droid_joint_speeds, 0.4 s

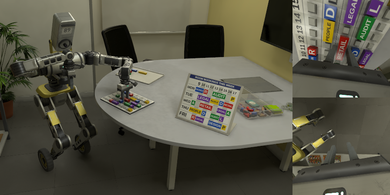R joints 115 36 -86 117 -63 97 8, 329 -98 172, 0 0 -100, 97 -25 0, 35. L joints 79 50 -74 98 -96 98 51, 466 245 26, 0 0 -100, 8 -100 0, 33. Torso joints 224. Base. Camera 1829 -867 896, -64 63 -44, 68 73 4

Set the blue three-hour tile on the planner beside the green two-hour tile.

[0.00, 0.00, 0.00, 0.00, 0.00, 0.00, 0.00, 0.68, 0.16, 0.13, 0.12, 0.11, 0.17, 0.22, 0.01, 0.70, 0.000, 0.000, 0.000, 0.000]
